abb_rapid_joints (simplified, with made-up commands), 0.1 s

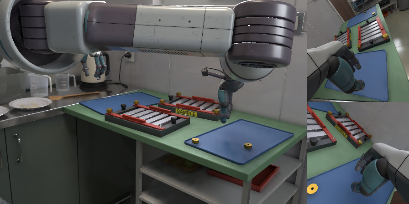R joints 120 69 -108 110 78 -38 12, 707 -315 102, 1 1 -100, 84 54 1, 35, tips 21 30 153, 30 86 154, 6 85 155. L joints 88 80 -63 105 112 -63 -49, 627 421 165, 0 0 -100, -41 91 0, 35, tips 21 -30 154, 30 -85 154, 5 -86 154. Torso joints 437. Base. Camera -315 -945 477, 69 67 -27, 71 -71 2
T_ROB_R: MoveAbsJ [120.2,69.5,-107.9,109.7,78.1,-38.3,12.3], v10, fine, tool0;
T_ROB_R: g_MoveTo 34.8;
T_ROB_R: Set_thumb [21.5,30.5,152.9];
T_ROB_R: Set_index [29.9,85.7,154.5];
T_ROB_R: Set_middle [5.6,85.5,154.6];
T_ROB_L: MoveAbsJ [88.1,80.3,-63.3,104.6,112.1,-62.5,-49.3], v10, fine, tool0;
T_ROB_L: g_MoveTo 35.0;
T_ROB_L: Set_thumb [20.9,-30.1,153.6];
T_ROB_L: Set_index [30.3,-85.2,154.5];
T_ROB_L: Set_middle [5.5,-85.9,154.5];
Set_torso [436.7];
Set_base [0.0,0.0,0.0];

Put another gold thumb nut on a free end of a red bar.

T_ROB_R: MoveAbsJ [120.3,72.7,-108.0,103.8,95.1,-38.5,-12.3], v400, fine, tool0;
T_ROB_R: g_MoveTo 34.5;
T_ROB_R: Set_thumb [21.6,29.8,152.9];
T_ROB_R: Set_index [29.8,85.4,154.5];
T_ROB_R: Set_middle [5.6,85.4,154.7];
T_ROB_L: MoveAbsJ [88.0,80.3,-63.2,104.7,111.9,-62.6,-49.1], v50, fine, tool0;
T_ROB_L: g_MoveTo 34.5;
T_ROB_L: Set_index [30.3,-84.5,154.9];
T_ROB_L: Set_middle [5.5,-85.3,154.4];
